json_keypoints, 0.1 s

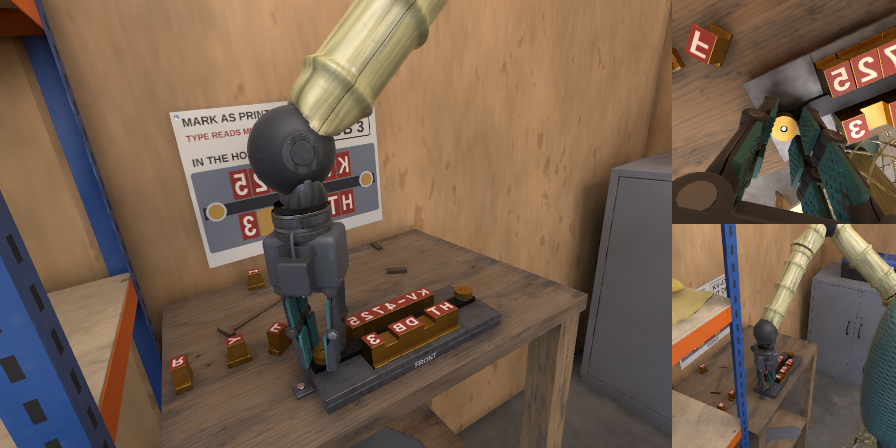R 533 147 55, -1 0 -100, -61 -79 0, 22. Base. Camera 210 240 316, 88 -36 -32, -41 -91 -11
{"arm": {"points": [534.1, 146.3, 175.0, 546.4, 163.5, 55.0, 520.5, 130.1, 55.0]}, "base": [0.0, 0.0, 0.000]}

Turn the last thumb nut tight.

{"arm": {"points": [533.3, 146.5, 175.8, 550.4, 169.6, 55.8, 514.7, 124.5, 55.8]}, "base": [0.1, 0.0, 0.000]}
